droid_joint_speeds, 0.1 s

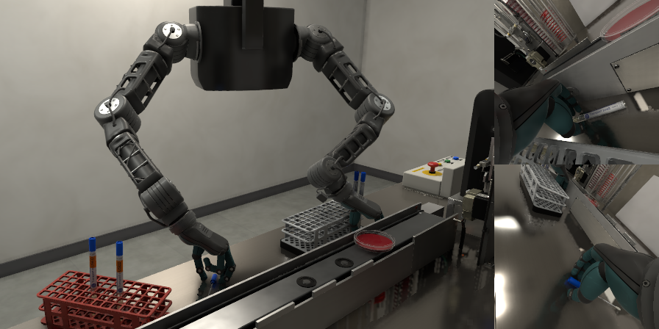R joints 39 38 -56 62 93 -49 -64, 582 -248 865, 1 2 -100, 45 89 2, 28, tips 15 25 124, 24 68 125, 6 68 126, -10 40 66. L joints 45 27 -82 82 12 -96 115, 525 202 868, 2 16 -99, -59 -79 -14, 23, tips 14 -28 124, 21 -66 126, 4 -66 125, -12 -66 122. Torso joints 511. Base. Camera 1466 -450 1398, -91 29 -28, 30 95 1

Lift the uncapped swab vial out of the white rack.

[0.00, 0.00, 0.00, 0.00, 0.00, 0.00, 0.00, 0.69, 0.000, 0.000, 0.000, 0.000, 0.000, 0.000, 0.000, 0.000, 0.000, 0.000, 0.000, 0.000, -0.04, 0.30, 0.06, 0.32, 0.08, 0.46, -0.15, 0.87, 0.000, 0.000, 0.000, 0.000, 0.000, 0.000, 0.000, 0.000, 0.000, 0.000, 0.000, 0.000, 0.000, 0.000, 0.000, 0.00]
